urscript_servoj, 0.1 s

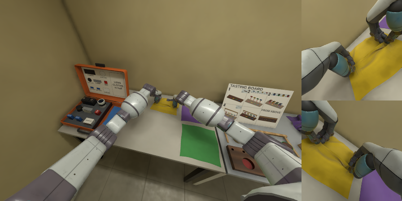R joints 48 43 -49 93 22 -67 58, 749 -285 819, 1 0 -100, 97 -26 1, 0, tips 23 52 150, 31 71 153, 6 73 153. L joints 58 4 -47 64 29 -58 6, 821 -128 820, 1 1 -100, -83 56 0, 0, tips 25 -53 150, 30 -73 154, 6 -63 153. Torso joints 542. Base. Head -5 45. Camera 143 -7 1523, 70 -6 -71, -9 -100 0
servoj([0.8382, 0.7440, -0.8617, 1.6283, 0.3801, -1.1745, 1.0115]) # right
rq_move(255) # right
set_thumb([0.023, 0.052, 0.150]) # right
set_index([0.031, 0.071, 0.153]) # right
set_middle([0.006, 0.073, 0.153]) # right
servoj([1.0056, 0.0664, -0.8240, 1.1194, 0.5109, -1.0183, 0.1019]) # left
rq_move(255) # left
set_thumb([0.025, -0.053, 0.150]) # left
set_index([0.030, -0.073, 0.154]) # left
set_middle([0.006, -0.063, 0.153]) # left
set_torso([0.542])
set_base([0.000, 0.000, 0.0000])
set_head([-0.0887, 0.7861])

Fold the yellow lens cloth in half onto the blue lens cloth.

servoj([0.8380, 0.7456, -0.8611, 1.6312, 0.3852, -1.1780, 1.0101]) # right
set_thumb([0.024, 0.067, 0.144]) # right
set_index([0.030, 0.058, 0.148]) # right
set_middle([0.006, 0.068, 0.151]) # right
servoj([1.0049, 0.0667, -0.8243, 1.1218, 0.5114, -1.0233, 0.1029]) # left
set_thumb([0.025, -0.069, 0.144]) # left
set_index([0.029, -0.058, 0.148]) # left
set_middle([0.007, -0.059, 0.150]) # left
